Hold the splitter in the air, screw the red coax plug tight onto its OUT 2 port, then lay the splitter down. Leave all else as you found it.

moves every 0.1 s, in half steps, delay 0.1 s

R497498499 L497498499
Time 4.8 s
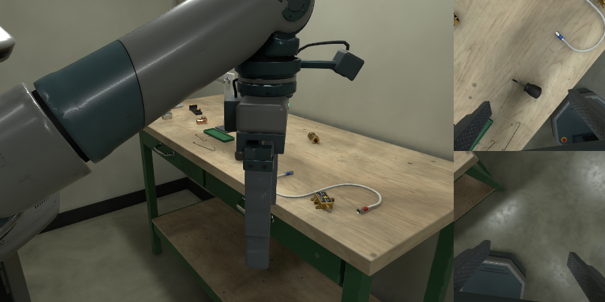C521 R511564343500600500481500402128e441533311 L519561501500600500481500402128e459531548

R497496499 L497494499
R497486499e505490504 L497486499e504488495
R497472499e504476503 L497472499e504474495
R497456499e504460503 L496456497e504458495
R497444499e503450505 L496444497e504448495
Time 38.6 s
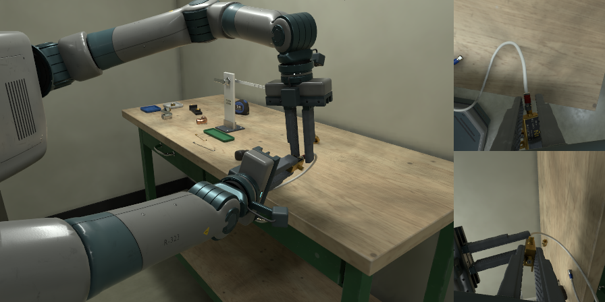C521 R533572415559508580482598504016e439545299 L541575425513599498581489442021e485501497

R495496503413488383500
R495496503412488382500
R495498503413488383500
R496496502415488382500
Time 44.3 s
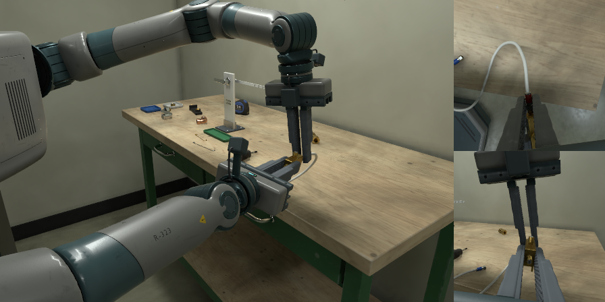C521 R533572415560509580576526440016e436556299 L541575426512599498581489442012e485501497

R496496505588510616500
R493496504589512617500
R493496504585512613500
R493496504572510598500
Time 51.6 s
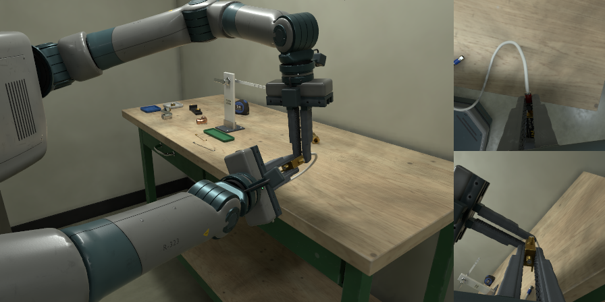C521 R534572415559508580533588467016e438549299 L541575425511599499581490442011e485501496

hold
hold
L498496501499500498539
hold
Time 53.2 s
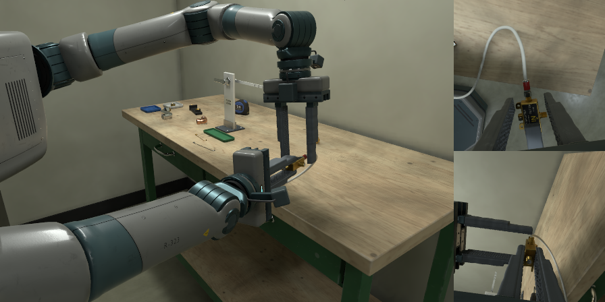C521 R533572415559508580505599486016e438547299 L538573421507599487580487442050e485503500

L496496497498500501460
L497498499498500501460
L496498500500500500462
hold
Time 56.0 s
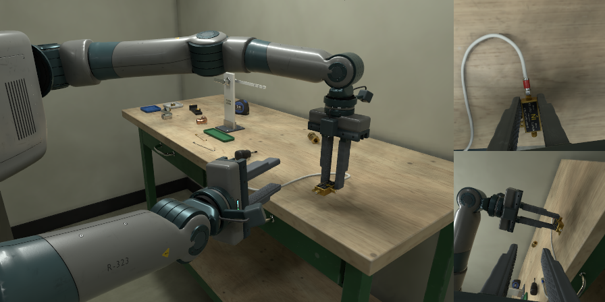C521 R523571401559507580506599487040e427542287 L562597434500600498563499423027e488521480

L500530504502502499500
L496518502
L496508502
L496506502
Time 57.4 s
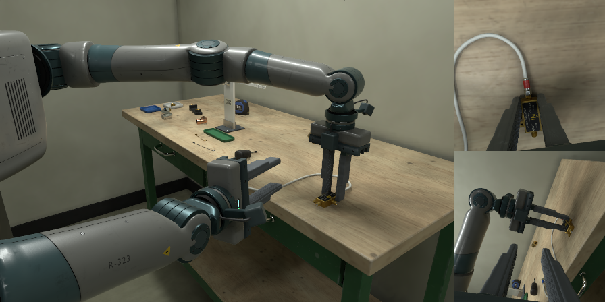C521 R523571401559507580506599487040e427542287 L563603434501600500562500422027e488527476

hold
hold
hold
L495494503
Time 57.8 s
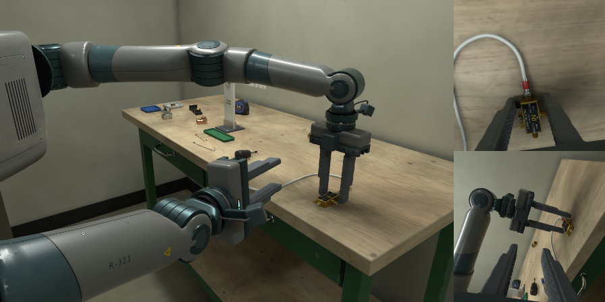C521 R523571401559507580506599487040e427542287 L563603434500600500562500422046e488527476

L495480503
L496460502
L496432502
L495410503
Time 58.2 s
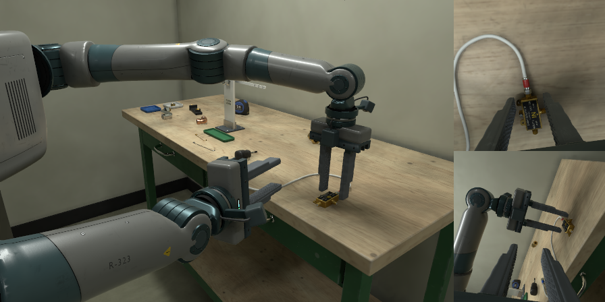C521 R523571401559507580506599487040e427542287 L563600434500600500562500422046e488526477

L495406503
L493414504e493458483
L495434503e493468479
L495450503
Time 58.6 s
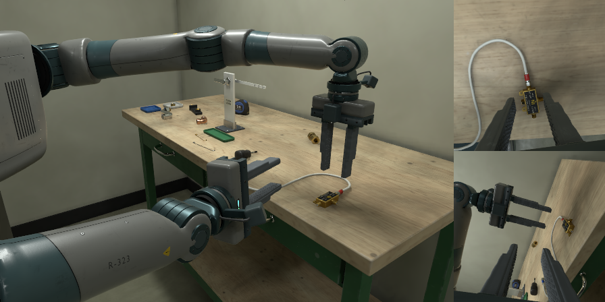C521 R523571401559507580506599487040e427542287 L563585435501600500562499422046e488518477

hold
L496484502
hold
hold
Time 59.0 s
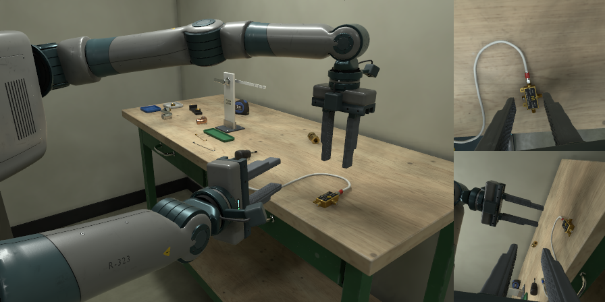C521 R523571401559507580506599487040e427542287 L563581435501600500562500422046e487514476

hold
L494500501
hold
hold
hold
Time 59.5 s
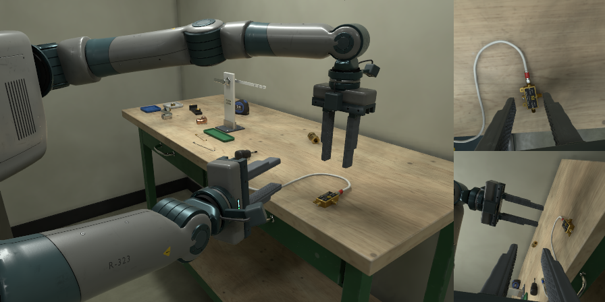C521 R523571401559507580506599487040e427542287 L563581434500600500562500422046e487514475

hold
hold
hold
hold
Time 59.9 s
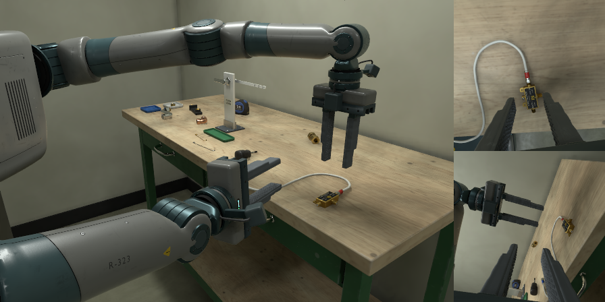C521 R523571401559507580506599487040e427542287 L563581434500600500562500422046e487514476

hold
hold
hold
hold
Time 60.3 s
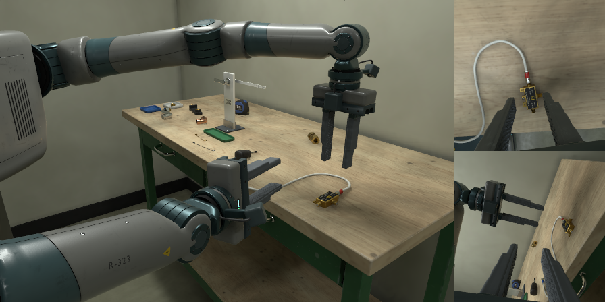C521 R523571401559507580506599487040e427542287 L563581434500600500562500422046e487514476

done
